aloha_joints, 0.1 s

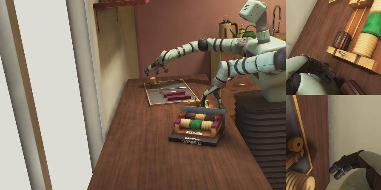R joints 85 62 -79 71 61 -78 49, 689 -431 90, 2 -70 -71, 100 4 0, 55, tips 13 6 105, 20 73 106, 5 73 105. L joints 85 106 -80 143 88 -65 63, 382 290 87, -11 15 -98, -93 34 15, 62, tips 13 -2 105, 18 -77 105, 3 -76 105. Torso joints 208. Base. Camera 598 1672 625, 8 -95 -31, -100 -5 -8
[1.476, 1.842, -1.389, 2.499, 1.541, -1.130, 1.093, 0.77, 0.013, -0.002, 0.105, 0.018, -0.077, 0.105, 0.003, -0.076, 0.105, 1.486, 1.076, -1.381, 1.237, 1.060, -1.355, 0.858, 0.68, 0.013, 0.006, 0.105, 0.020, 0.073, 0.106, 0.005, 0.073, 0.105, 0.208, 0.000, 0.000, 0.000]

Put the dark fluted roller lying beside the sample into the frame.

[1.444, 1.813, -1.404, 2.487, 1.478, -1.121, 1.116, 0.77, 0.013, -0.002, 0.105, 0.018, -0.076, 0.106, 0.004, -0.077, 0.105, 1.486, 1.075, -1.381, 1.236, 1.060, -1.355, 0.858, 0.68, 0.013, 0.005, 0.105, 0.020, 0.073, 0.106, 0.005, 0.073, 0.105, 0.208, 0.000, 0.000, 0.000]
